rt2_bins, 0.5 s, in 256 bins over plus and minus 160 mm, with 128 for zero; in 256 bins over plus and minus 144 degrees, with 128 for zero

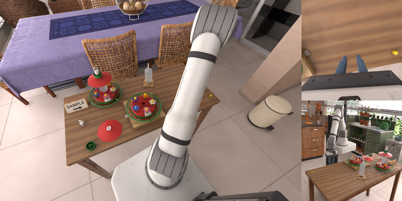R 365 -415 89, 1 0 -100, -27 -96 0, 28. Base. Head -31 52. Camera -12 111 740, 53 -32 -79, -51 -86 0

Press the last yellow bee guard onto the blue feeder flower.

0 96 42 112 128 128 128 190 128 128 128 128 128
